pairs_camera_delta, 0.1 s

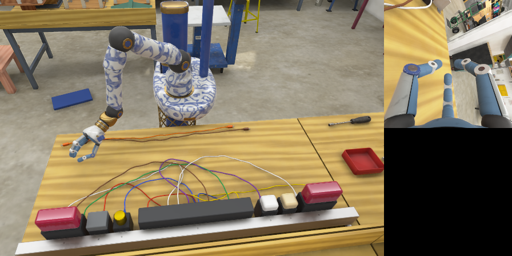R -491 118 1092, -56 77 -29, -79 -61 -9, 28, tips 0 -22 146, 19 11 147, -19 11 146. Base. Camera 962, 2 -70 -72

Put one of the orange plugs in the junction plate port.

position x=-12 y=-30 z=+30 rotation rx=+1.3 ry=+7.5 rz=+5.3 grip=+1 thumb thumb_x=+0 thumb_y=-1 thumb_z=+0 index index_x=+0 index_y=+0 index_z=+0 middle middle_x=+0 middle_y=+0 middle_z=+0 | base forward=+0 left=+0 turn_left=+0.0
